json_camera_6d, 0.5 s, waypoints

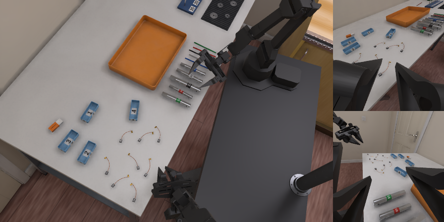R 117 -125 1257, -77 63 -11, -62 -78 -11, 66. L -12 210 1115, -42 -46 79, 89 -2 46, 26. Camera 1226, 8 -43 -90
{"right": {"position": [0.117, -0.125, 1.257], "rotation": [0.155, 0.015, -0.988, -0.620, -0.777, -0.109], "gripper": 0.066}, "left": {"position": [-0.012, 0.210, 1.115], "rotation": [0.196, -0.890, -0.412, 0.887, -0.018, 0.461], "gripper": 0.026}}

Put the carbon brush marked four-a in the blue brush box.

{"right": {"position": [0.117, -0.125, 1.257], "rotation": [0.157, 0.014, -0.988, -0.619, -0.778, -0.110], "gripper": 0.066}, "left": {"position": [-0.031, 0.120, 1.239], "rotation": [0.264, -0.912, -0.313, 0.957, 0.287, -0.029], "gripper": 0.026}}
